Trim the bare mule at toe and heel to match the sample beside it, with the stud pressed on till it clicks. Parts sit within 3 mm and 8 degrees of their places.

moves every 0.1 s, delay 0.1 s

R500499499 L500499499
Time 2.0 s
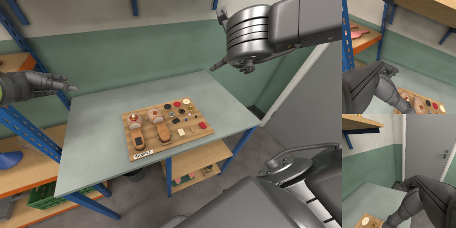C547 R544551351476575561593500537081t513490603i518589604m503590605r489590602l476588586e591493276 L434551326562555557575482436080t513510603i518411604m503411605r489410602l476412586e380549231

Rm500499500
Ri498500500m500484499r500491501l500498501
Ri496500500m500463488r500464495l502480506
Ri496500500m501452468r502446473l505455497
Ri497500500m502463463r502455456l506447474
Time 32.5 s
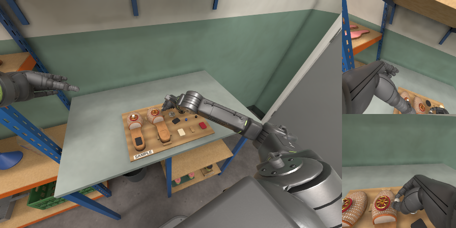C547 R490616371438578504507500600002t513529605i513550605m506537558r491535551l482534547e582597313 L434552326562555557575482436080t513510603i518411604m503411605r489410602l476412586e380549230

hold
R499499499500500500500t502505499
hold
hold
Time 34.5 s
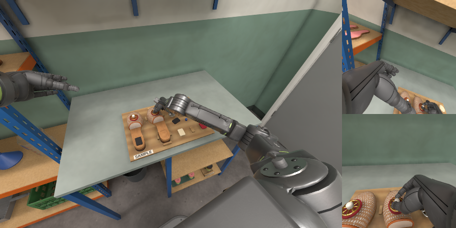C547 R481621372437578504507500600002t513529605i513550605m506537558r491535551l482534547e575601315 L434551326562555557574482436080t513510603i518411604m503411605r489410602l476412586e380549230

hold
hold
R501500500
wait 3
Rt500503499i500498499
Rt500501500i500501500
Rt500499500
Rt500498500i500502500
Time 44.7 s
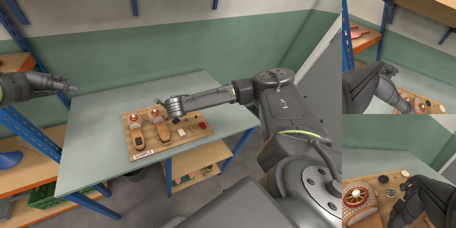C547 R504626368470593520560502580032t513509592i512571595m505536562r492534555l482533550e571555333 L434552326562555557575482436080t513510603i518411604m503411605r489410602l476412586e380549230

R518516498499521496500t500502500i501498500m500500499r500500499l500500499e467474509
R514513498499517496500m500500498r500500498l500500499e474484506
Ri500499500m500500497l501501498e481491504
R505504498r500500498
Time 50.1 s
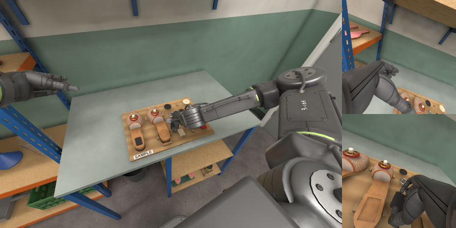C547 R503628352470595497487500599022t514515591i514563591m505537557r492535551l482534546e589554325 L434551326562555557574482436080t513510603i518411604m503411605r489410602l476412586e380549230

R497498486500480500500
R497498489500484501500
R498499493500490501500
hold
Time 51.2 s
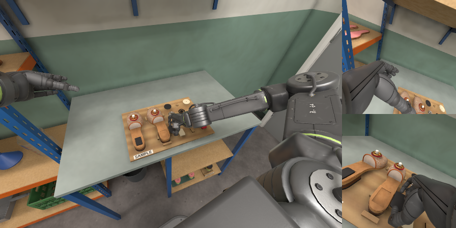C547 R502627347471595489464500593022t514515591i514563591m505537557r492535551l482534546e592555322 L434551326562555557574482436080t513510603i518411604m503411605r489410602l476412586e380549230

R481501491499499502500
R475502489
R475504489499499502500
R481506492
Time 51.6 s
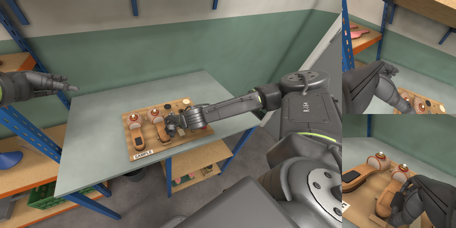C547 R496628345469594488464500593022t514515591i514563591m505537557r492535551l482534546e587556326 L434551326562555557575482436080t513510603i518411604m503411605r489410602l476412586e380549230

R489508494500500502500
R495508497
R499507498
R500505499
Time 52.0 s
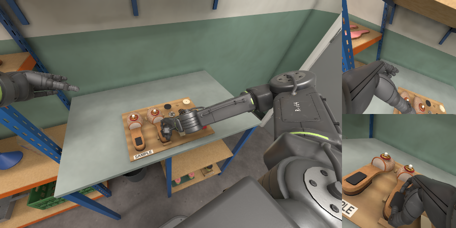C547 R493631343468594488464499593022t514515591i514563591m505537557r492535551l482534546e585558327 L434551326562555557574482436080t513510603i518411604m503411605r489410602l476412586e380549230

hold
hold
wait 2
Rt500502500i500498500
Rt501500500i500499500
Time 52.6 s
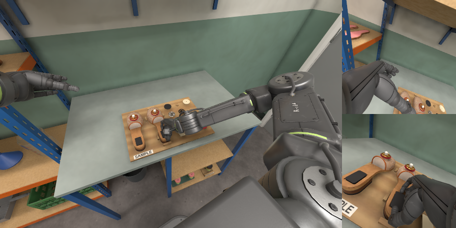C547 R493631344468594488464499593022t514515591i514563591m505537557r492535551l482534546e584559327 L434551326562555557574482436080t513510603i518411604m503411605r489410602l476412586e380549230

Rt500499500i500501500
Rt500498500i500502500
Rt499497500i500503500
Rt498496500i499505500m500500502r500500502l500500501
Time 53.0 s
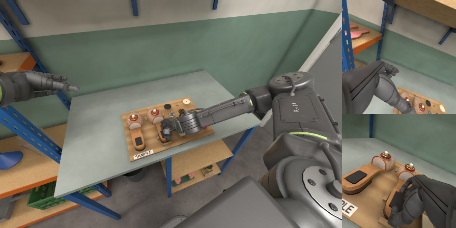C547 R493631343468594488464499593024t514514591i514564592m505537557r492535551l482534546e584559327 L434551326562555557574482436080t513510603i518411604m503411605r489410602l476412586e380549230

Rt499497500m500500504r500499503l500500502
Rm500500504r500499504
Rm500500504
Rl500500501
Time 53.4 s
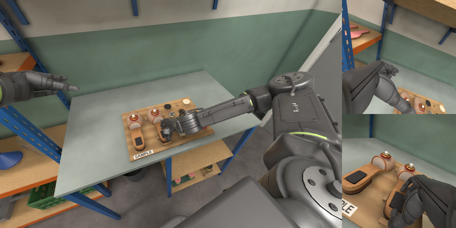C547 R493631344468594488464499593029t513511591i513568592m505537560r492534554l482534547e584559327 L434551326562555557574482436080t513510603i518411604m503411605r489410602l476412586e380549230

R501494499t500496503i500505504r500500501l500500501
R503485499t500491508i500508509l501499502
R510475500t500491509i500509509
R521467500e526483484
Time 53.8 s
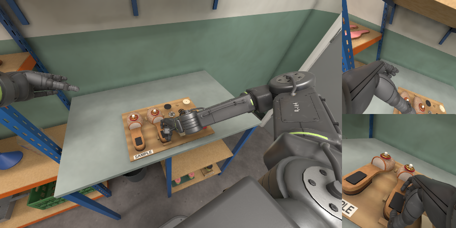C547 R494629343468594488464499593038t513505596i513575598m505537562r492534555l482533549e586557326 L434551326562555557574482436080t513510603i518411604m503411605r489410602l476412586e380549230

R532462500l500500501
R540460500
R539464500
R533470500
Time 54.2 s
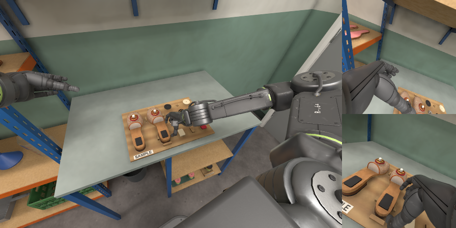C547 R503618344468594488464499593044t513501600i513578601m505537562r492534555l482533550e599553317 L434552326562554557574482436080t513510603i518411604m503411605r489410602l476412586e380549230

R523480499
R513488499
hold
hold
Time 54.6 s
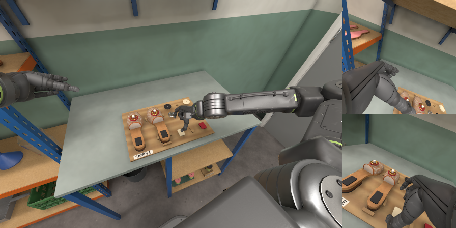C547 R510612344468594488464499593044t513501600i513578601m505537562r492534555l482533550e605554310 L434552326562555557574482436080t513510603i518411604m503411605r489410602l476412586e380549230

hold
hold
hold
hold
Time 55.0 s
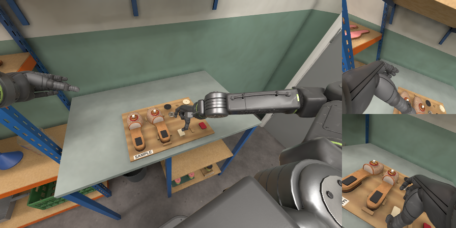C547 R510612344468594488464499593044t513501600i513578601m505537562r492534555l482533550e605554310 L434552326562555557574482436080t513510603i518411604m503411605r489410602l476412586e380549230

hold
hold
hold
hold
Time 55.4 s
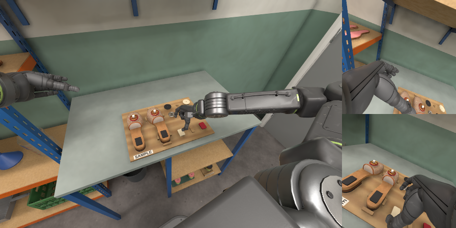C547 R510612344468594488464499593044t513501600i513578601m505537562r492534555l482533550e605554310 L434552326562555557574482436080t513510603i518411604m503411605r489410602l476412586e380549230

hold
hold
hold
hold
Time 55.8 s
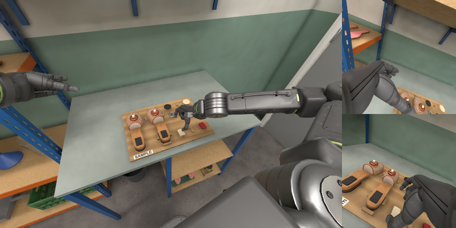C547 R510612344468594488464499593044t513501600i513578601m505537562r492534555l482533550e605554310 L434552326562555557574482436080t513510603i518411604m503411605r489410602l476412586e380549230

done
